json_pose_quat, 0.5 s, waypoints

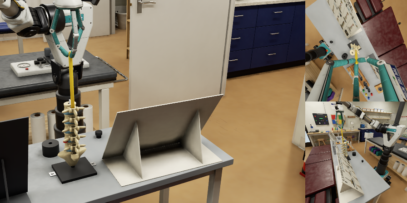R 612 -302 447, 1 -1 -100, 35 -94 2, 6, tips 0 -8 199, 9 5 199, -9 5 199. Base. Camera 1762 -908 849, -71 58 -40, 62 78 4
{"arm": {"position": [0.612, -0.302, 0.447], "rotation": [0.008, 0.984, 0.178, 0.002], "gripper": 0.006, "thumb": [0.000, -0.008, 0.199], "index": [0.009, 0.005, 0.199], "middle": [-0.009, 0.005, 0.199]}, "base": [0.000, 0.000, 0.000]}

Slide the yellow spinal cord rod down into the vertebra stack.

{"arm": {"position": [0.611, -0.302, 0.334], "gripper": 0.009, "thumb": [0.000, 0.005, 0.194], "index": [-0.013, -0.005, 0.189], "middle": [0.013, -0.005, 0.189]}}
